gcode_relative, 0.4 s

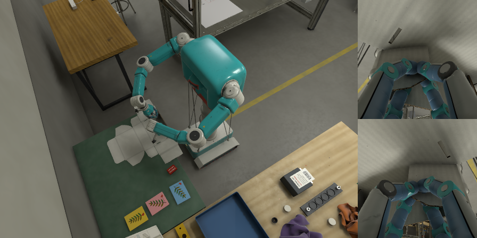R 440 -57 61, -34 19 -92, -93 -19 30, 1, tips 0 -6 121, 8 0 123, 0 9 124, -8 0 123. L 443 87 60, -30 -19 -93, 95 -16 -27, 3, tips 0 7 122, 7 0 122, 0 -10 124, -8 0 124. Base. Camera 593 815 1396, -18 -48 -86, -87 49 -9

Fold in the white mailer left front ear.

T1 G91 G1 X-15.5 Y7.7 Z-0.6 A10.4 B2.7 C15.3 S0.0
T1 M100 (thumb) 0.0 1.2 -1.2
T1 M100 (middle) 0.0 -0.7 -1.3
T1 M100 (ring) 1.2 0.0 -1.6
T2 G91 G1 X-16.1 Y-8.3 Z-0.6 A-10.3 B3.0 C-16.3 S0.0
T2 M100 (thumb) 0.0 0.5 1.0
T2 M100 (index) -0.2 0.0 1.0
T2 M100 (ring) 2.3 -1.0 -3.7
